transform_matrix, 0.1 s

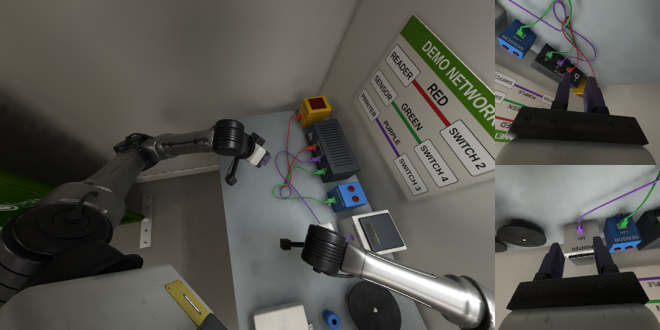R 369 -124 152, 35 -29 -89, 64 77 0, 50. L 445 177 191, 46 -32 -83, 16 95 -27, 25. Base. Head 40 65. Camera 207 39 709, 32 27 -91, 64 -77 0
right matrix: -0.684 0.641 0.349 0.369 0.571 0.768 -0.291 -0.124 -0.455 0.001 -0.891 0.152; gripper: 0.050
left matrix: -0.874 0.160 0.458 0.445 0.008 0.949 -0.316 0.177 -0.485 -0.273 -0.831 0.191; gripper: 0.025
base: 0.000 0.000 0.000
head: 0.698 1.133

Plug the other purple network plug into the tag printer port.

done
